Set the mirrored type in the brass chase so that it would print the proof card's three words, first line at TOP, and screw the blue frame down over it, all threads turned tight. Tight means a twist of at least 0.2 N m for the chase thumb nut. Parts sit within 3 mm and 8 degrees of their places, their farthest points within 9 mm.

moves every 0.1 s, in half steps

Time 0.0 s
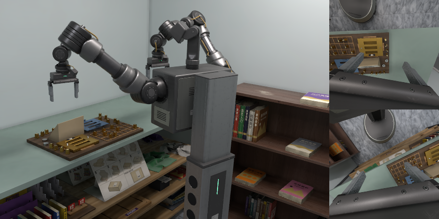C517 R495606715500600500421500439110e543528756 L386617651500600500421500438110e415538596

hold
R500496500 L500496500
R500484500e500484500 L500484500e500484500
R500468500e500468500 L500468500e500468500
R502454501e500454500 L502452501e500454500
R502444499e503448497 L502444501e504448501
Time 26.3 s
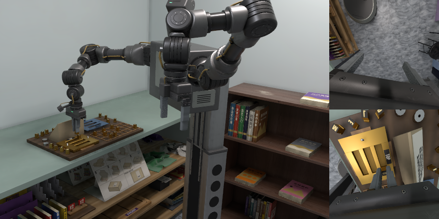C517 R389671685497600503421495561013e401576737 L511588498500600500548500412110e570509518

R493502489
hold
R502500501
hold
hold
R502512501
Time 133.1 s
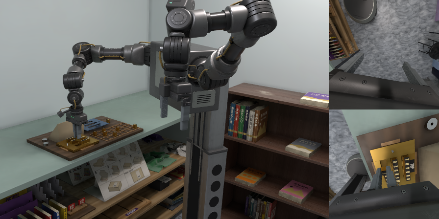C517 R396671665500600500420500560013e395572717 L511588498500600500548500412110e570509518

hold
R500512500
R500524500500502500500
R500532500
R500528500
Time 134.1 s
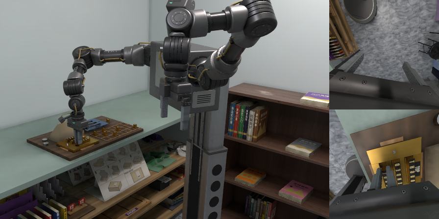C517 R397679665500600500421500561013e395577717 L511588499500600500548500412110e570509518

hold
hold
R500500500500500500511
hold
hold
hold
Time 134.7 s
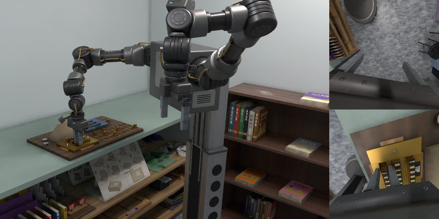C517 R397679665500600500421500561024e395578717 L511588499500600500548500412110e570509518

R500486500
R501462502
R506450527
R518458572500502500500
R529476613501504498500
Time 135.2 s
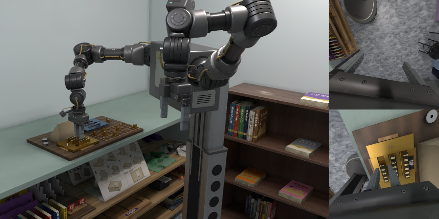C517 R398672671500600500421500561024e396573724 L511588498500600500548500412110e570509518

R531490633501506498500e539484629
R532498637500506500500
R532502635500506500500
R534500631500506500500
R535500634500506500500
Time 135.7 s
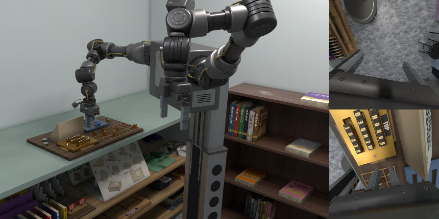C517 R405671700500600500424500565024e410571756 L511588499500600500548500412110e570509518

R535500634500506500500
R534500636500508500500
R532500635
R532500635502506499500
R533500633502506499500e633510580
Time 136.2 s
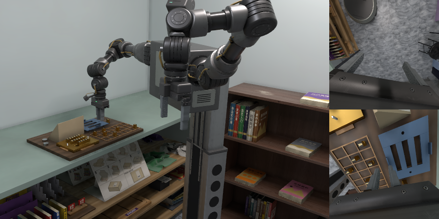C517 R414671736500600499427500569024e438572784 L511588499500600500548500412110e570509518

R533502633500508500500
R529508617500506500500
R524516601
R516520565
R509518534
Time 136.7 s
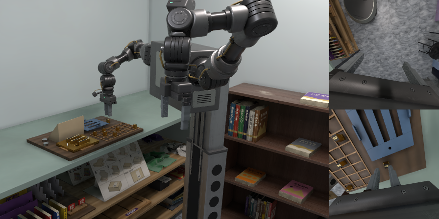C517 R421673762500600500430500571024e462574795 L511588499500600500548500412110e570509518

R503512511
hold
hold
hold
R498514501
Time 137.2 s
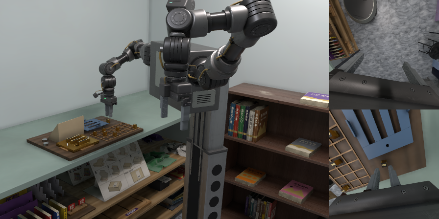C517 R421675764500600500430500571024e462574795 L511588499500600500548500412110e570509518

R495528503500502500500
R498534501
R500528500
R500518500
R500508500500500500475e489494497
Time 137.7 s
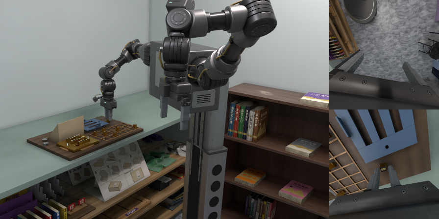C517 R420681764500600500431500572024e458574794 L511588499500600500548500412110e570509518

hold
hold
R500500500
R500496500
R500476500
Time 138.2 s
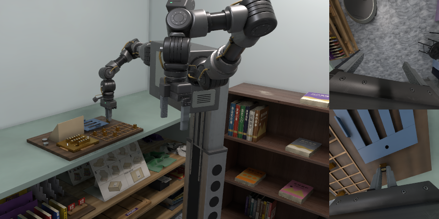C517 R420681764500600500431500572013e458573793 L511588499500600500548500412110e570509518

R500454494500502500500
R493442462500520500500
R483446426500544500500
R472464398500574500500
R468484384500596500500
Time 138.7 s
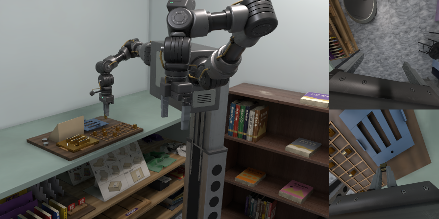C517 R418670752500600500452500587013e453572792 L512588499500600500548500412110e570509518

R467498379500610500500
R467500379500612500500
R469500380500612500500
R469498380500612500500e387500410
R471500381500612500500e394496401
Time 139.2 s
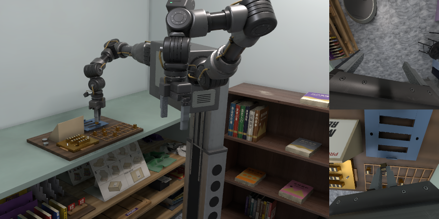C517 R410670723500600501540499591013e425572774 L511588499500600500548500412110e570509518

R469498380500612500500
R469500380498612499500
R469500380498612501500
R471500383499612502500e434504386
R471498383500612500500e442502387
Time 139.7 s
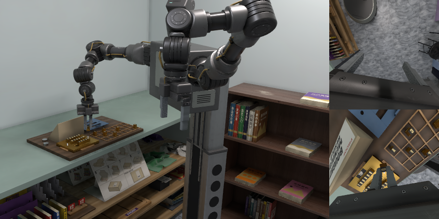C517 R403670694500600500598500522013e405573748 L511588499500600500548500412110e570509518

R469498380500612500500e450504381
R469500382500608500500e461512386
R471500387500590500500e470508393
R477502403500566500500
R483506432498538501500
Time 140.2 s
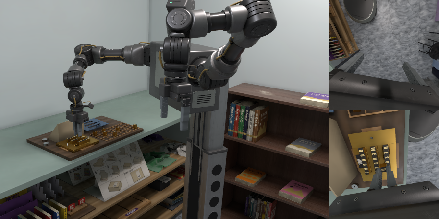C517 R396670666501600501584500446013e396575720 L511588498500600500548500412110e570509518

R491508466
R497506489
R499502498500500500500
hold
hold
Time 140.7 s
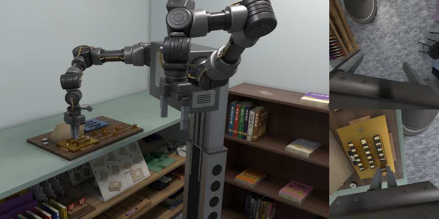C517 R394671662500600500580500440013e395576716 L511588499500600500548500412110e570509519

hold
R500512500
R499522502500502500500
R501528502
R501524502
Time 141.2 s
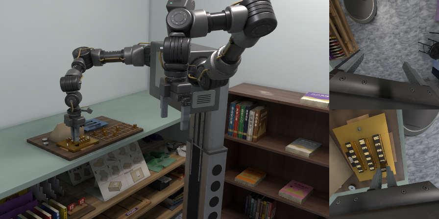C517 R394675662500600500579500439013e395578716 L511588499500600500548500412110e570509519

R501520502
R502518501
R502516501
R500514500
hold
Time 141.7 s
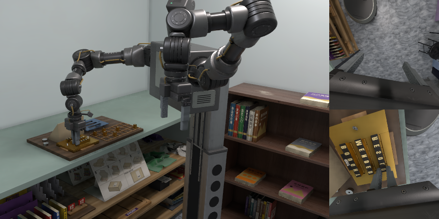C517 R395679662500600500579500439013e396581715 L511588498500600500548500412110e570509519

hold
R500502500
hold
hold
R500502500500500500511
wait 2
